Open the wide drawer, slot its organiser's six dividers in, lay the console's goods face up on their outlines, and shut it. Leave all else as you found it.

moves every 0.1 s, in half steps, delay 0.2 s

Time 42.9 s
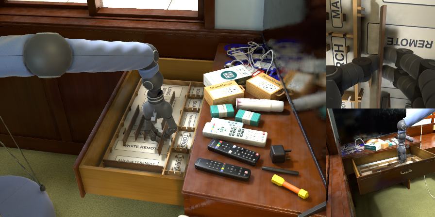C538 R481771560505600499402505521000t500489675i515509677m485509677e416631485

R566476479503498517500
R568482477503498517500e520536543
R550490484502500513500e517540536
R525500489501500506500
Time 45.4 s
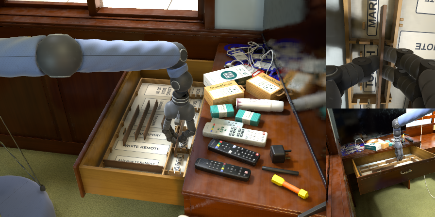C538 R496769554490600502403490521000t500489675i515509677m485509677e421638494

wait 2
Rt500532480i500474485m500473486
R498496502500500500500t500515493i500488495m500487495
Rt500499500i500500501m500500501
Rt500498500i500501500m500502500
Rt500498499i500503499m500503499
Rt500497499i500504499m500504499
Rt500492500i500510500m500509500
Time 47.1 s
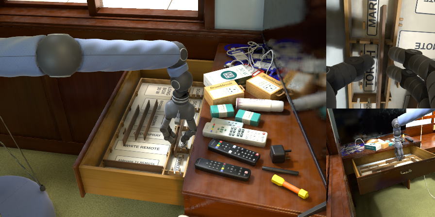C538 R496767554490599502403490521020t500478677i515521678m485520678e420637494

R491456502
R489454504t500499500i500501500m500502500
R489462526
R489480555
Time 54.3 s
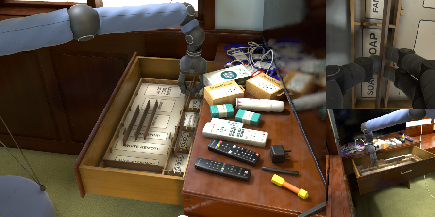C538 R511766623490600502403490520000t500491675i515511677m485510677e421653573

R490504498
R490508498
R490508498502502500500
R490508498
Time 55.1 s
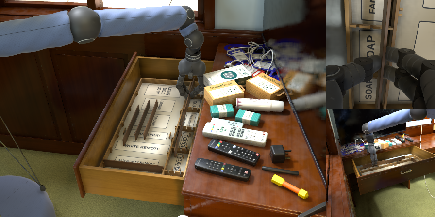C538 R510769622490599503403490521000t500491675i515511677m485510677e422653569

R496504499
R496504499
R494504499
R494504499
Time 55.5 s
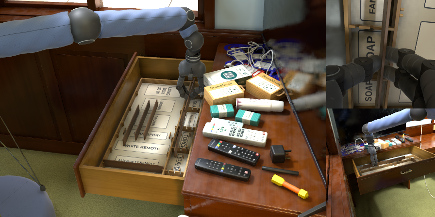C538 R510770622490599503403490521000t500491675i515511677m485510677e422654569

R496506499
R496496501
hold
hold
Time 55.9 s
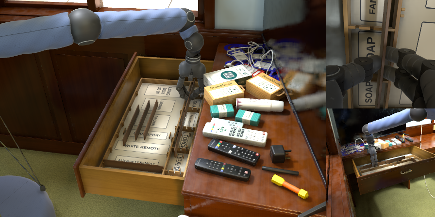C538 R510771622490599503403490521000t500491675i515511677m485510677e422655570

hold
hold
hold
Rt500531481i500474487m500475487
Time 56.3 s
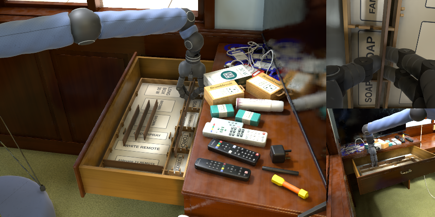C538 R510771622490599503403490521000t500491675i515511677m485510677e422655570

Rt500514493i500489495m500489495
Rt500499500i500501500m500501500
Rt500498500i500502500m500502500
Rt500497500i500503500m500503500
Rt500497500i500503500m500503500
Rt500490500i500508500m500508500
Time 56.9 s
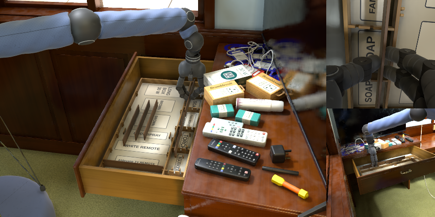C538 R510771622490599503403490521001t500489676i515513678m485512678e422655569

Ri500506500m500506500
hold
hold
R494496499
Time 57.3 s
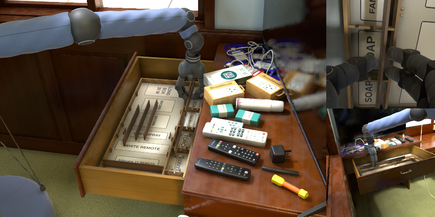C538 R510771622490599503403490521017t500480676i515520678m485519677e422655569

R494486499t500500501
R496472499
R496462499
R494462499t500502500i500498501m500499501
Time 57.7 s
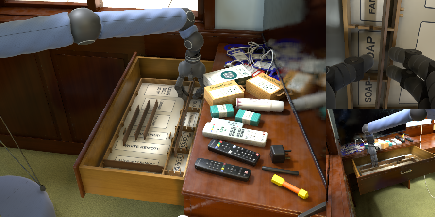C538 R510770622490599503403490521019t500478676i515520678m485520678e422654569

R490456498t500503499i500499500m500499500
R485448495500500502500t500501499i500499500m500499500
R460466476500500508500i500499500m500499500
R432498455503502515500
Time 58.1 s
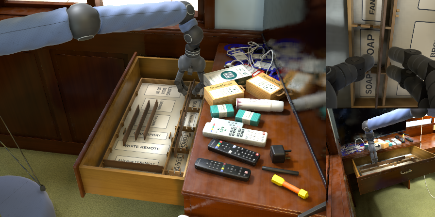C538 R510762622490600503403490521017t500480677i515520678m485519678e422648567

R414518442505502517500
R408524438505500517500t500500501e511488396
R404526440502500519500e505486405
R404524442504500519500
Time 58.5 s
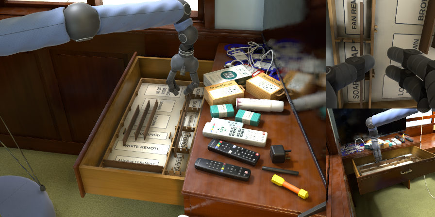C538 R498759614484599504404483521016t500480676i515519678m485519678e425642548

R410524443504500519500
R415524446502500519500
R432522462503500515500
R456518477502500511500
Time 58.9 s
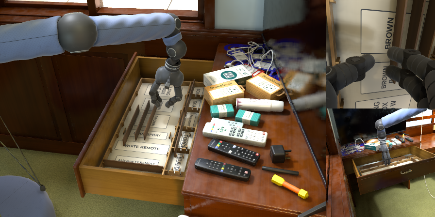C538 R480764602473596506406472521016t500480677i515519678m485519678e426640526

R478512489
R490504498
hold
hold
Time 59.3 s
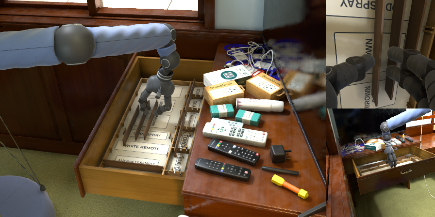C538 R470767596466594508408465520016t500480677i515519678m485519678e425643517

R498506498500500502500
R498516498
R498522500
R496520501500500500500
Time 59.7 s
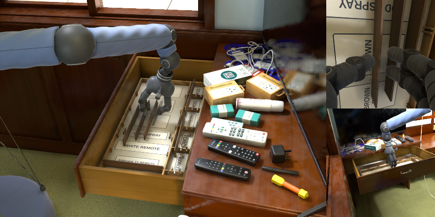C538 R470768596465593508409464520016t500480677i515519678m485519678e426643518

R492518500
R491516502
R493508503
hold
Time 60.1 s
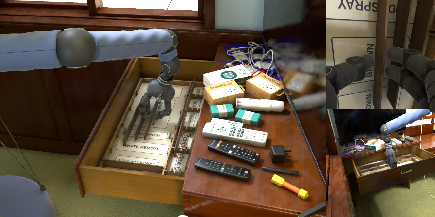C538 R469773595465593508409464520016t500480677i515519678m485519678e426647518

hold
Rt500505500i500496500m500496500
Rt500506500i500495500m500495500
Rt500506500i500495500m500495500
Rt500506500i500495500m500495500
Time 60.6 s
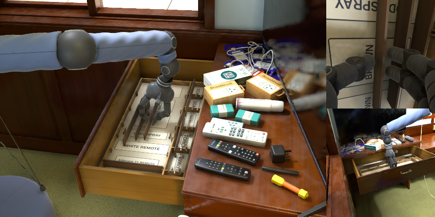C538 R469774596465593508409464520015t500481677i515518678m485518678e426647518

Rt500506500i500495500m500495500
Rt500506500i500494500m500495500
Rt500502499i500499499m500499499
Rt500516492i500488495m500488495
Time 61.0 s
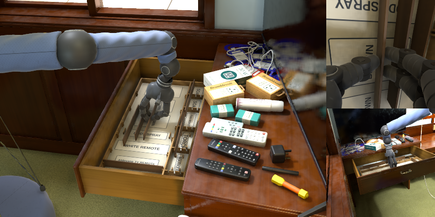C538 R469774596465593508409464520001t500488677i515512679m485512679e426647518

Rt500530482i500477488m500477488
Rt500538474i500469483m500469483
hold
Rt500537475i500469483
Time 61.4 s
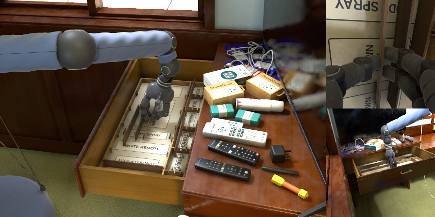C538 R469774596465593508409464520000t500490676i515511678m485511678e426647518

hold
hold
R498484500
R498468500500502500500
R498452502500504500500
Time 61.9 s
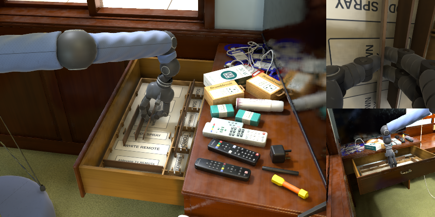C538 R469774596465593508409464520000t500491676i515510678m485510677e426647518

R497446505500508500500e497474493
R501446515498520498500e497476495
R503456527495530497500e498478500
R503468535495534497500e499482506
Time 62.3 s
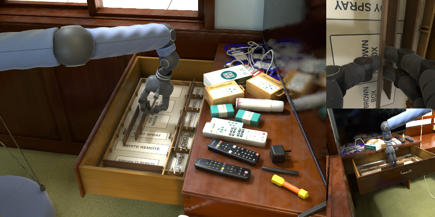C538 R469763597466594510410465527000t500491676i515510678m485510677e425641514

R506474540495536497500e500494508
R504480540495538497500e501506504
R504482542495538497500
R504480540497538495500
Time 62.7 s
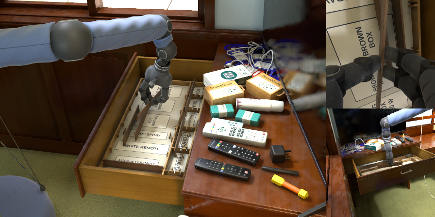C538 R471758604471595513420468551000t500491676i515510678m485510677e425638515

R506478542497538495500
R506478540495536495500
R504480542495536495500
R503480544495538495500
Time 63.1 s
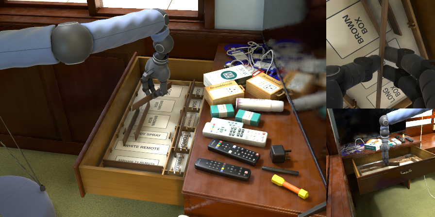C538 R472755612478596517436473572000t500491676i515510678m485510677e425640515

R504480542496538497500
R506480542496536497500
R506480542495536495500e503500527
R504478542495538495500e502494529
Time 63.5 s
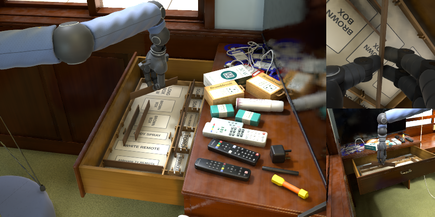C538 R474751620484597518454477586000t500491676i515510678m485510677e425641516

R504476542495538495500e502498529
R506478542495538495500
R506482542495538497500
R506484540495538497500e501488545
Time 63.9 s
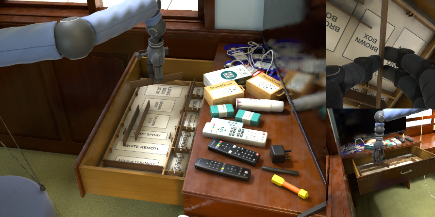C538 R476747629493598517481482597000t500491676i515510678m485510677e426640523

R504490542495536495500e499476553
R504506540495534495500e500494549
R503530535495534495500e503522547
R503554525497528495500e505542538
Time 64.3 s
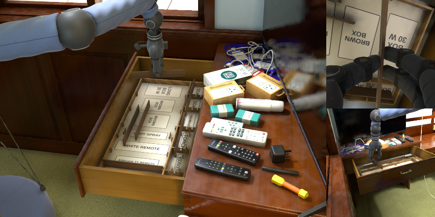C538 R477746636499599514504486599000t500491676i515510678m485510677e426637530

R501566516498518498500e504548529
R499562506498508498500
R497544504498504498500
R498522502
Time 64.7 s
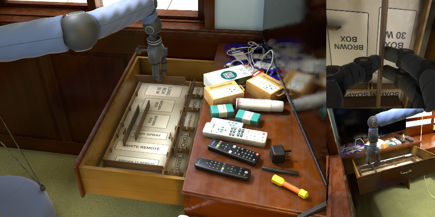C538 R478757641502599511521489597000t500491676i515510678m485510677e426643537

hold
hold
hold
R495502495501500504500
R492506488502500511500
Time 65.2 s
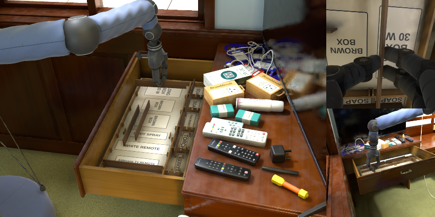C538 R478762641503599511522489597000t500491676i515510678m485510677e426647538

R495510487500500510500
R496512491498500508500
R495510497499500504500
Rt500536476i500469482m500469482
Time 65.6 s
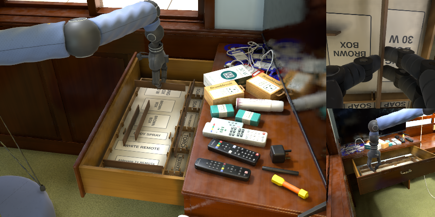C538 R477764639498599511523490597000t500491676i515510678m485510677e427649538

R498498502
hold
hold
hold
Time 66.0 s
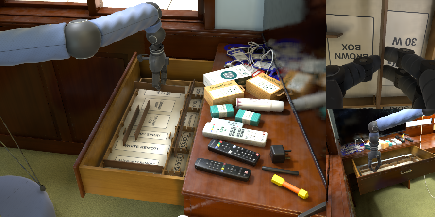C538 R477765638496599511523490597000t500491676i515510678m485510677e427650538

R498500502
R498504500
R498506500
R500508502
R500506502
R500506502
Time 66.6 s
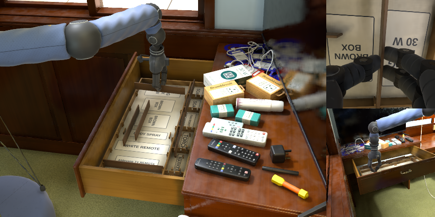C538 R477766638496599511523490597000t500491676i515510678m485510677e427650538

R500502500
R502500500
R504498499
hold
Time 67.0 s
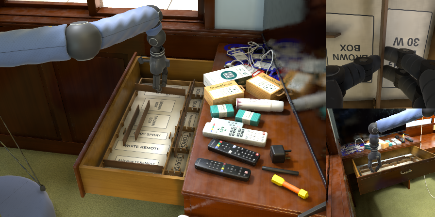C538 R477768638496599511523490597000t500491676i515510677m485510677e427652538

R502496500
R504496501
R498498502
R496498501
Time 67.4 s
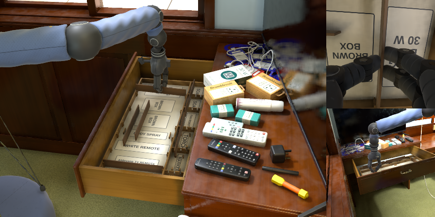C538 R478768638496599511523490597000t500491676i515510677m485510677e427652538

hold
hold
hold
hold
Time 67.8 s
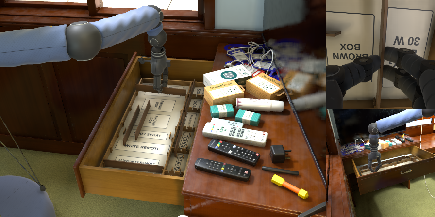C538 R478768638496599511523490597000t500491676i515510677m485510677e427652538

hold
R498500502498500498500
R496504501497500493500
R494508501498500491500
R496508501
R496506501498500498500
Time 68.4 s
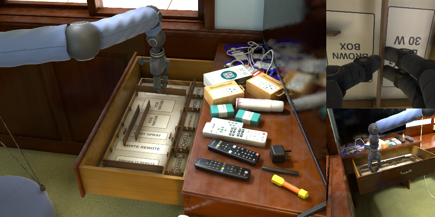C538 R478769638500600510522490597000t500491676i515510677m485510677e427652538

R498496502500500500500
hold
hold
hold
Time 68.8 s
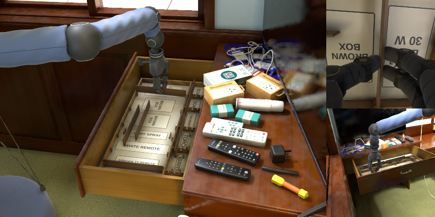C538 R478769638500599510522490597000t500491676i515510677m485510677e427652538

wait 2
R498496502498500498500
R496496501
hold
R497498504
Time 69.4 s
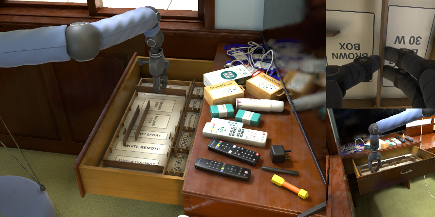C538 R478769638501600510523490597000t500491676i515510677m485510677e427652538

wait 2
R498498502
R498500500
R498500500500498500500
R498502500
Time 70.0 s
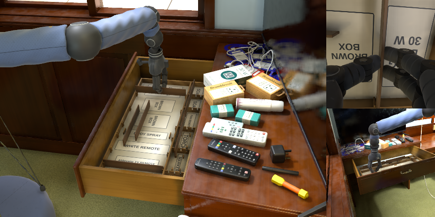C538 R478769638501600509522491597000t500491676i515510677m485510677e427652538

R498502502
R498506502498502498500
R498508502
R498510502
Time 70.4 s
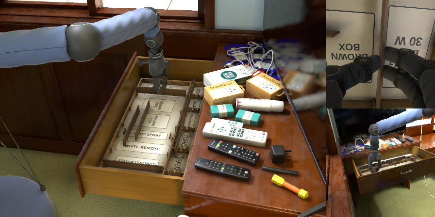C538 R478770638501600510522490597000t500491676i515510677m485510677e427652538

R498510502
R498510502
R498510502
R498508500
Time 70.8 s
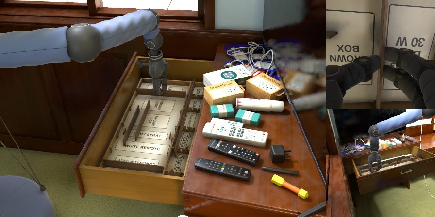C538 R477773638502600509522491597000t500491676i515510677m485510677e427654539

hold
hold
Rt500533480i500472485m500472485
Rt500516492i500487494m500487494
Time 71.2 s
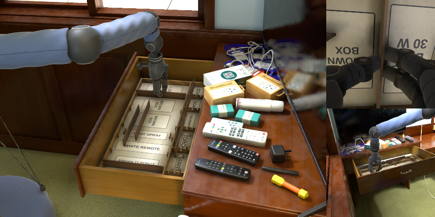C538 R477774638502600509522491597000t500491676i515510677m485510677e427655539

Rt500499500i500500501m500500501
R498498502t500498500i500501500m500502500
Rt500497500i500502500m500502500
Rt500497499i500503499m500503499
Rt500493500i500507500m500507500
Rt500493500
Ri500504500m500503500
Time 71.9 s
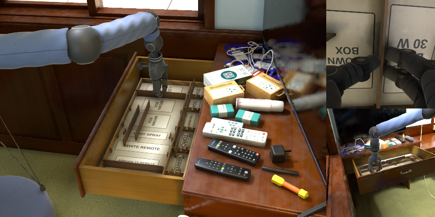C538 R477774638502600509522491597004t500487676i515513678m485513678e427655539

Ri500501500m500501500
hold
R498488502
R498474502
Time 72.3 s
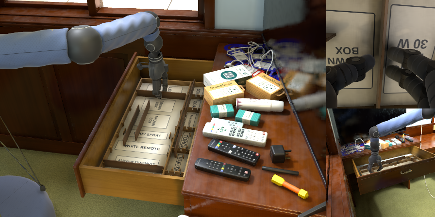C538 R477774638502600509522491597016t500480676i515519678m485519678e427655539

R498464502
R498462502500498500500
R496462497502492500500
R494464491502482502500
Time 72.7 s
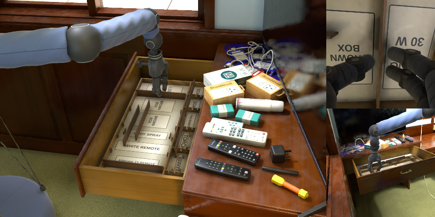C538 R477770638502600509522491597016t500480676i515519678m485519678e427653538

R492474480502474502500e500480482
R490488471504468503500e499484473
R486498467504464503500
R487500465504464503500
